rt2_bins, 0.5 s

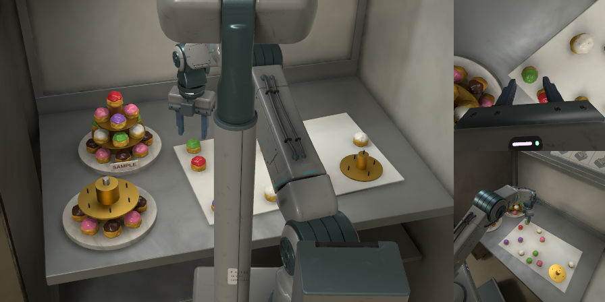R 672 247 68, 0 0 -100, -26 -97 0, 52. Camera -719 163 1068, 79 0 -61, 0 -100 1

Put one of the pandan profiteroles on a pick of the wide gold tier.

0 128 127 101 128 128 128 134
